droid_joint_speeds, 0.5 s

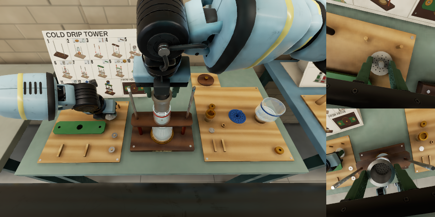R joints 122 14 -86 109 -97 94 -86, 443 3 266, 26 1 -97, 1 -100 -1, 57. L joints 112 43 -118 104 56 -54 77, 535 236 26, 35 0 -94, 1 -100 0, 34. Torso joints 421. Base. Head 0 55. Camera 179 0 570, 57 0 -82, 0 -100 0

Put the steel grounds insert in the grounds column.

[-0.03, 0.00, -0.03, 0.01, -0.04, -0.02, 0.01, 0.57, 0.00, 0.00, 0.00, 0.00, 0.00, 0.00, 0.00, 0.69, 0.000, 0.000, 0.000, 0.000, 0.00, 0.00]
